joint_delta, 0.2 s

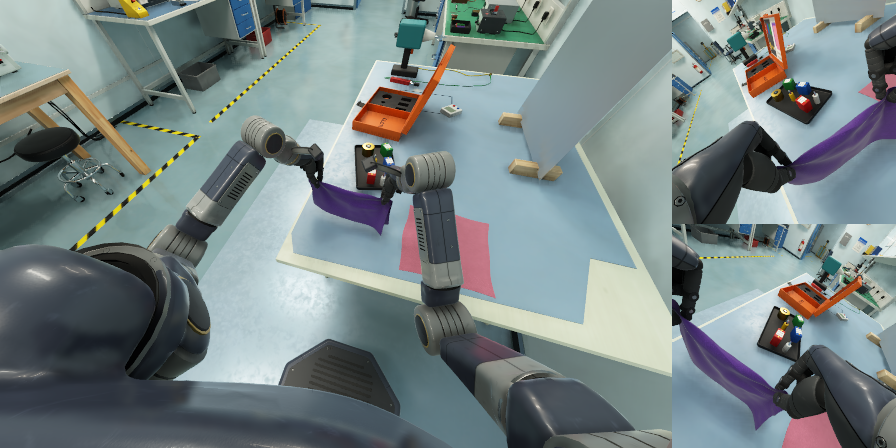R joints -19 39 -7 90 0 -91 23, 548 9 141, -2 17 -99, 99 11 0, 0, tips 14 35 125, 18 49 125, 6 45 63, -11 42 57, -22 41 52. L joints 50 54 -60 94 50 -78 18, 555 208 143, -3 -17 -98, -98 17 0, 0, tips 16 -36 125, 17 -50 125, 6 -45 62, -10 -43 56, -22 -42 51. Torso joints 523. Base. Camera 100 20 615, 55 16 -82, 28 -96 0

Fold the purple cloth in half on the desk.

R486551497427506521503500t502510497i501490496m500500500r500500500l500500500 L502529513455526509475501t502478492i503519491m500500500r500500500l500500500 B500500500
